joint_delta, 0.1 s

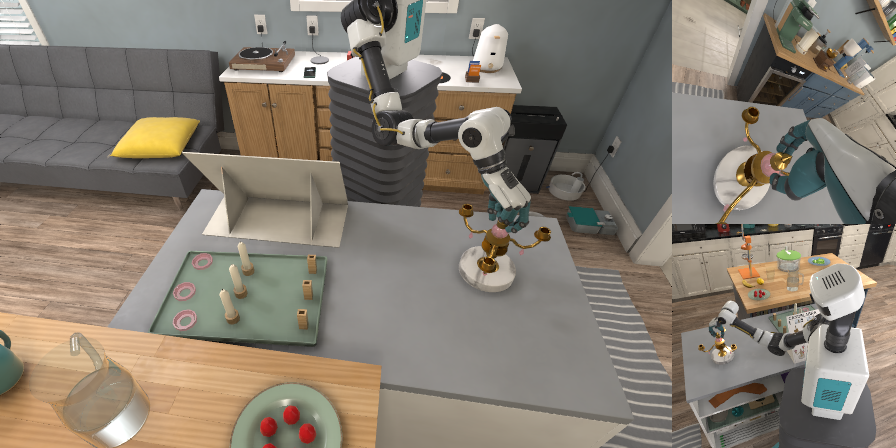R joints 36 20 81 16 -82 3, 596 -388 183, -1 -1 -100, 99 -13 -1, 31, tips 15 24 125, 24 69 125, 6 70 125, -10 41 63, -22 40 56. Torso joints 462. Base. Camera 753 -1138 798, -50 54 -68, 75 66 -3

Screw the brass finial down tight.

R537559442730485219499t500500500i500499500m500500500r500500502l500500502 B500500500
